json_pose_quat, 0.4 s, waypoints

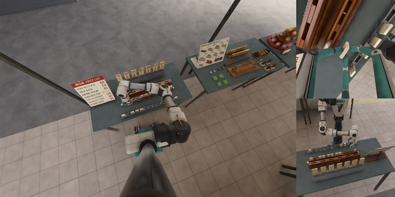R 414 132 122, -1 0 -100, -99 -13 1, 14, tips 0 -13 200, 11 6 199, -12 6 199. Base. Camera 33 -15 1159, 35 -7 -93, -20 -98 0
{"arm": {"position": [0.414, 0.132, 0.122], "rotation": [0.002, 0.753, -0.658, -0.002], "gripper": 0.014, "thumb": [0.000, -0.013, 0.200], "index": [0.011, 0.006, 0.199], "middle": [-0.012, 0.006, 0.199]}, "base": [0.000, 0.000, 0.000]}

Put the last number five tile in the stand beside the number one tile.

{"arm": {"position": [0.468, 0.134, 0.099], "rotation": [0.000, 0.753, -0.658, -0.001], "gripper": 0.000, "thumb": [0.000, -0.010, 0.199], "index": [0.009, 0.003, 0.199], "middle": [-0.010, 0.003, 0.199]}}
